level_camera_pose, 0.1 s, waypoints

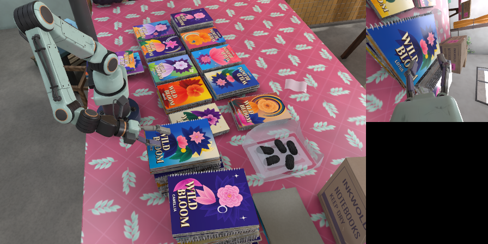R -73 616 469, 83 54 16, 53 -84 10, 46. Camera 847, -1 76 65, 100 2 0
R482654367583554516553416510046

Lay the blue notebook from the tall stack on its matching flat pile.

R481658367583554516553416510046
